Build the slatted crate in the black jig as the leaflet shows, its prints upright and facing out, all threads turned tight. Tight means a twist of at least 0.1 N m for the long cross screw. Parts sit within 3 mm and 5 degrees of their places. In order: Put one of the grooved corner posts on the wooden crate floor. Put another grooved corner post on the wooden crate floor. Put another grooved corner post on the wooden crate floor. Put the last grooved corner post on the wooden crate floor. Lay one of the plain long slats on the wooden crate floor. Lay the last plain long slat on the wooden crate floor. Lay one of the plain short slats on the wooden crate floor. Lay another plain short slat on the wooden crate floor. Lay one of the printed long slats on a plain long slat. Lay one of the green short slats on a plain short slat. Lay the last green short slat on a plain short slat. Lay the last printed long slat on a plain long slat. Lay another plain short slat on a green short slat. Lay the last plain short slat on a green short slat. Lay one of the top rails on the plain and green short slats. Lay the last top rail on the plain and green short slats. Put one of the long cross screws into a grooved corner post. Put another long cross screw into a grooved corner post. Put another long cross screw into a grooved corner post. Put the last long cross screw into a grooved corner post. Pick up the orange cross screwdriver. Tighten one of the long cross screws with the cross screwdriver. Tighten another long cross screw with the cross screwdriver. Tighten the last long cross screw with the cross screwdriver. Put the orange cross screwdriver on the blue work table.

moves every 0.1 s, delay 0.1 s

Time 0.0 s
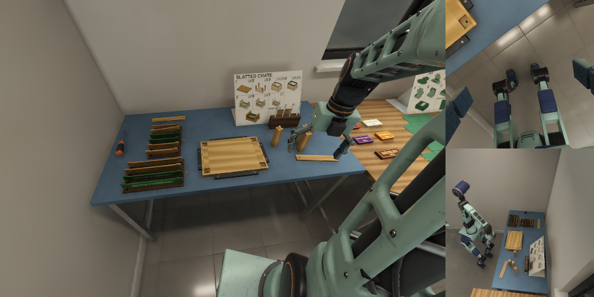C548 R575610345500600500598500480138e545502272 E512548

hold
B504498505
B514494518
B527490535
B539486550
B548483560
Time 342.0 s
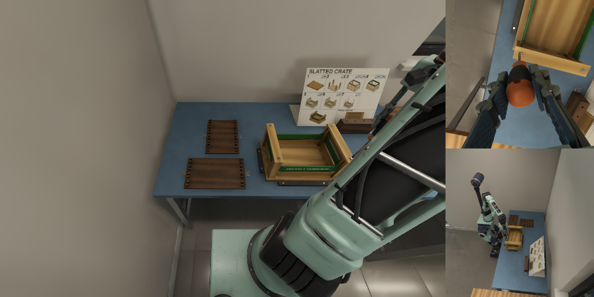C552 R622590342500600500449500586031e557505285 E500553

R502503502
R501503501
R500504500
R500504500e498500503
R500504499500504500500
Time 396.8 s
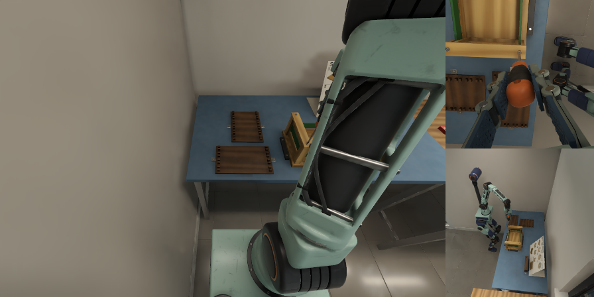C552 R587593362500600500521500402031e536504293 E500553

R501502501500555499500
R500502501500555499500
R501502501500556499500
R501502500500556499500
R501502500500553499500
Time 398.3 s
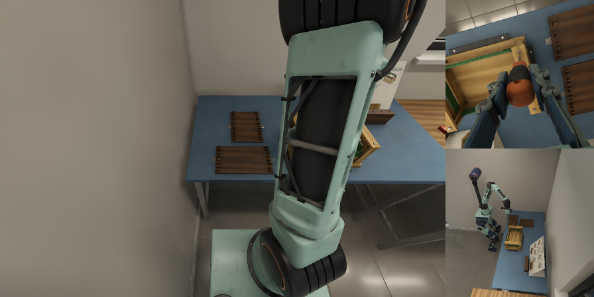C552 R587593362499600500400499507031e526508301 E500553

R500502500500530499500
R500502500500518499500
hold
hold
R501497500500497499500
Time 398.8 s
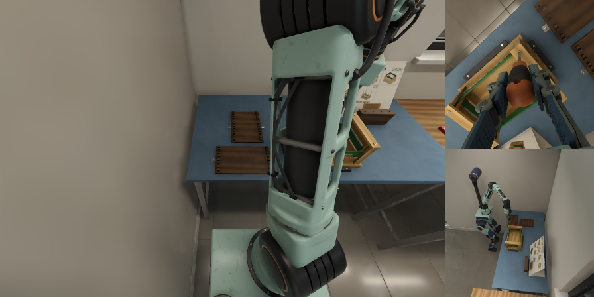C552 R587593362500600500409500542031e523510303 E500553

R501494500500491499500
R501494500500477499500
R500497500500462500500
R500499500500455500500
R500500500500455500500
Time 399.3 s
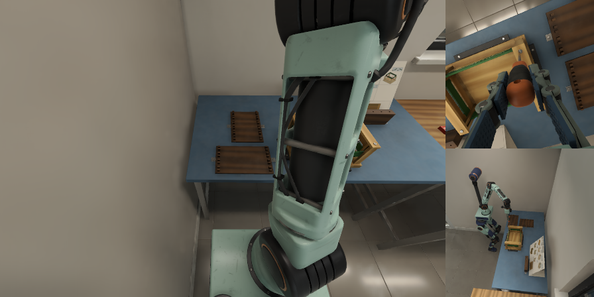C552 R587592362501600500400501501031e525508300 E500553

R500500500500455500500
R500500500500455500500
R500499500500455500500
R500500500500456500500
R500500500500463500500
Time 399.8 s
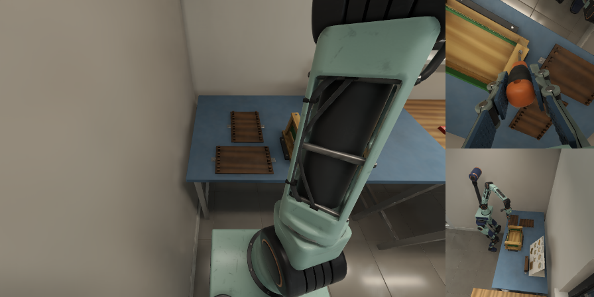C552 R587592362501600500433501426031e531505296 E500553

R500500500500473500500
R500500500500485501500
hold
R500499500500499500500
R499499500
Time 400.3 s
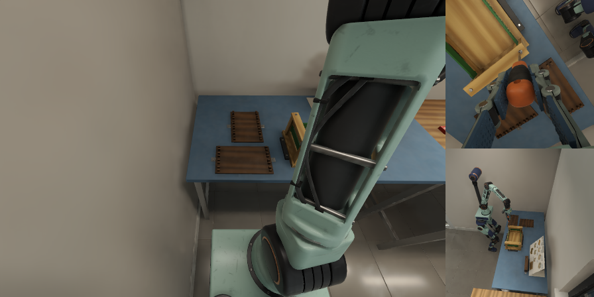C552 R587592362500600500462500407031e533505294 E500553

hold
hold
R500501499
R499503499
R499505499
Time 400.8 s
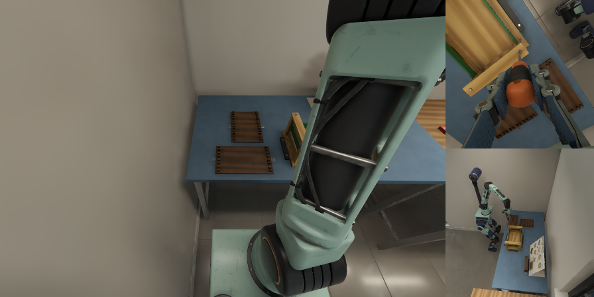C552 R587592362500600500462500407031e533505294 E500553

R500506500500503500500
R501504500500521500500
R501502501500538500500
R501502501500538499500e491504508
R501502501500531499500
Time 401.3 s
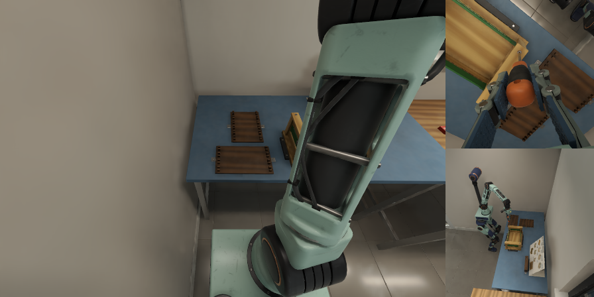C552 R587593362500600500432500426031e532505296 E500553

R501502500500518499500
R501502500
hold
hold
R501502500500513499500
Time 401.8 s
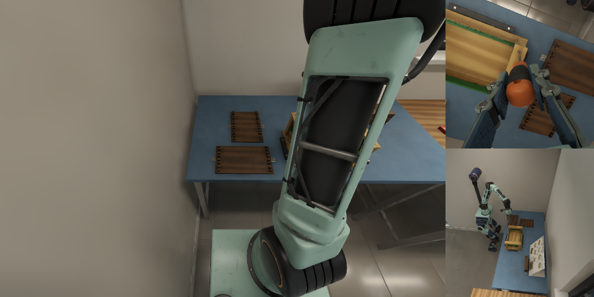C552 R587593362500600500419500442031e530506297 E500553

R501502500500523499500
R501502500500518499500
hold
hold
R501502500500499499500
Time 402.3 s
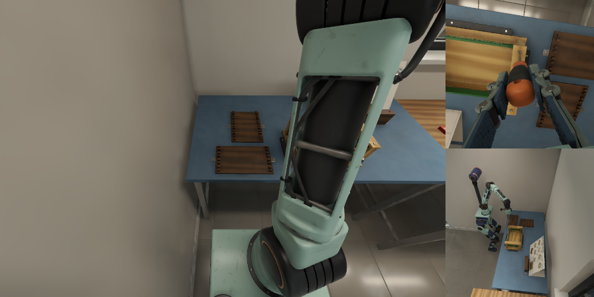C552 R587593362500600500408500460031e529506298 E500553

R501501500500497499500
R501492500
R499483501500499499500
R490482506500499500500
R479489514500497500500
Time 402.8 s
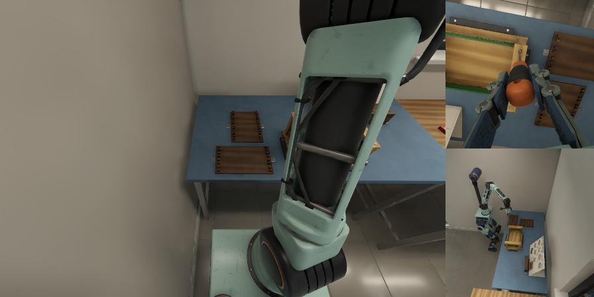C552 R586589362501600500410501457031e529506297 E500553

R468501522499493499500
R460510527498488499500
R457516529498481499500
R457516530498475499500
R457516529497470498500
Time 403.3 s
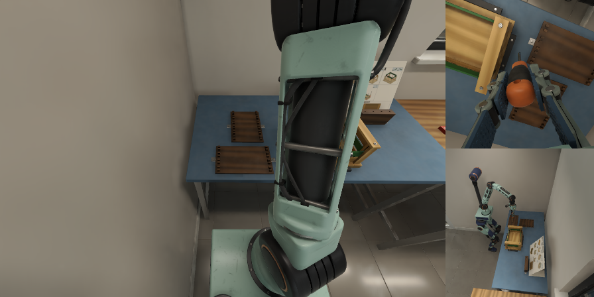C552 R567592375503600497422500437031e523508300 E500553

R457516528497466496500
R458516528498464496500
R457515528499463496500
R458515529499462496500
R458515529500462495500
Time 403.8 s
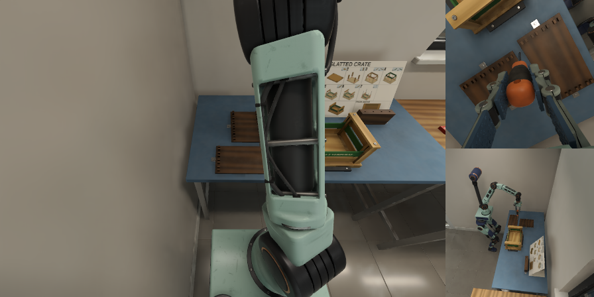C552 R543601390512599497477500403031e515514308 E500553

R458515529501463495500
R458515528501463496500
R458515529502462496500
R458515529503463496500
R458515529504463496500
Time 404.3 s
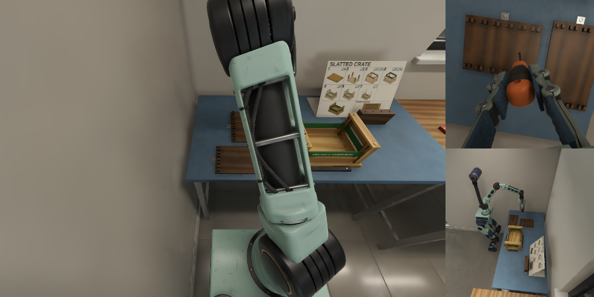C552 R521609406519598510546500411031e508520313 E500553

R458515529504463496500
R458515529504462497500
R458515529505463498500e494511509
R457515529505464499500
R456515529505466499500
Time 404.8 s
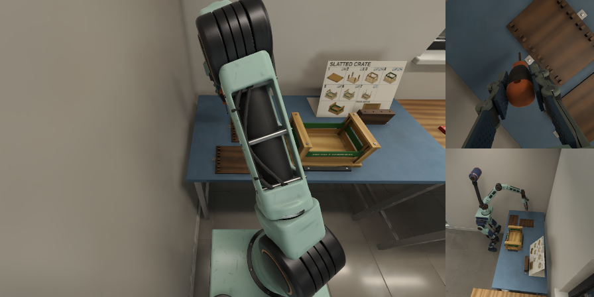C552 R497617422512595528592500462031e503526318 E500553

R457515530505469499500
R457516530505473500500
R459516528503482501500
R464515525502490501500
R475514518502495501500
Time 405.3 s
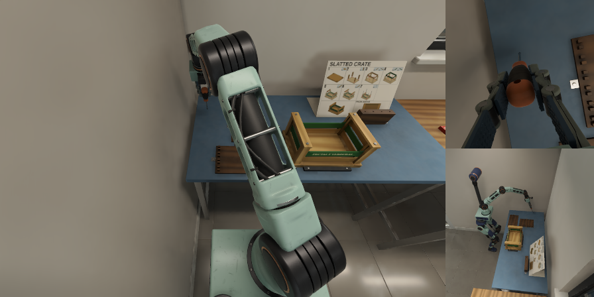C552 R474626437498593536600499508031e502538329 E500553

R486513510501498501509
R495512504
R499512501
R501509497
R501506493499500500500
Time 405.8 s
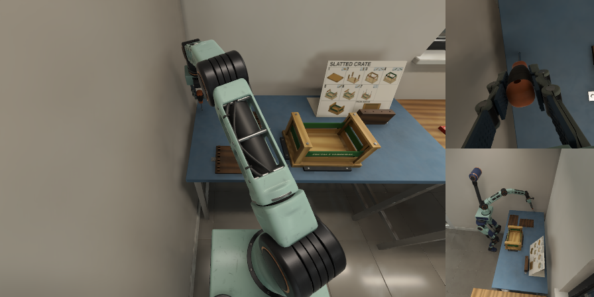C552 R468633441496593537599500511032e499548334 E500553

R501506488497500500500
R502509484495500499500
R502513480493500499500
R502517478492500499500
R503520479492500499500
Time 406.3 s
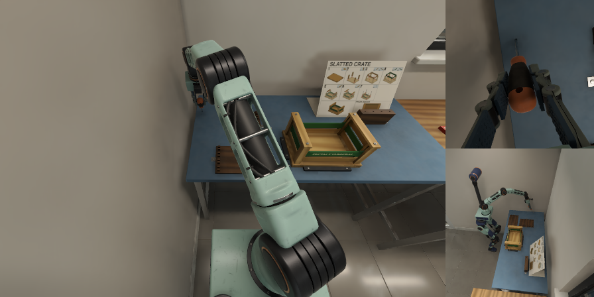C552 R469638433497595530599500512032e499546332 E500553

R503522480492500499500
R503524482492500499500
R502526483492500499500
R501526486492500499500
R501526488492500499500
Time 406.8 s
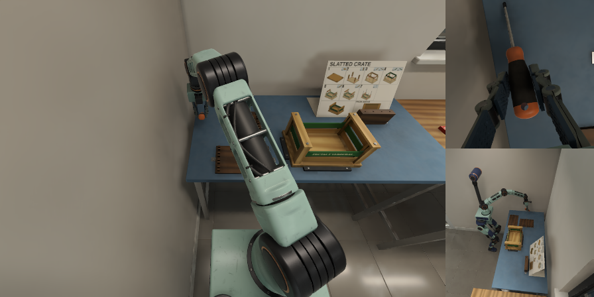C552 R470651423498599516599500512032e499549334 E500553

R501526491493500500500
R501524493494500500500
R501522495494500499500
R500519497495500499500
R500515499497500500500
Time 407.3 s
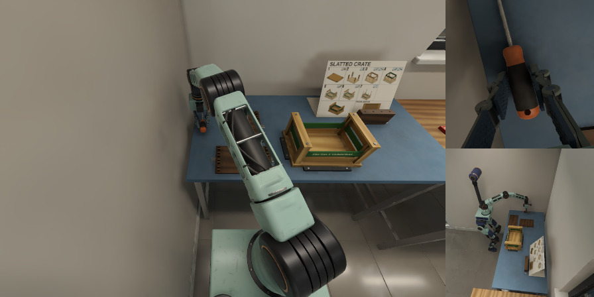C552 R471664419500600503599500512032e499560339 E500553

R500510500498500500500
R500505500
hold
hold
R500501500500500500521
